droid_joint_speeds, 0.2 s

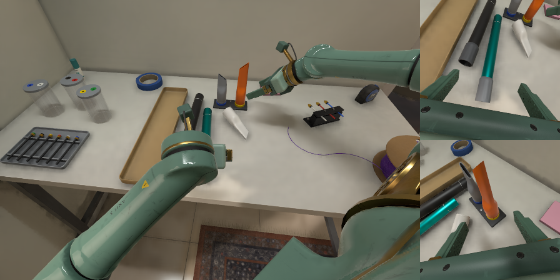R joints 10 91 -16 89 127 -32 -29, 550 -551 101, 72 20 -67, 27 -96 1, 85. L joints 60 -16 -71 94 48 -105 77, 439 -232 100, 50 -46 -74, -65 -76 3, 110. Torso joints 230. Camera 176 -50 489, 54 -42 -73, -62 -79 0

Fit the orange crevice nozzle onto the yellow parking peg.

[0.42, 0.49, -0.83, 0.19, 0.88, 0.35, -0.70, 0.00, 0.01, -0.03, -0.01, -0.03, -0.01, 0.00, 0.01, 0.00, 0.000]
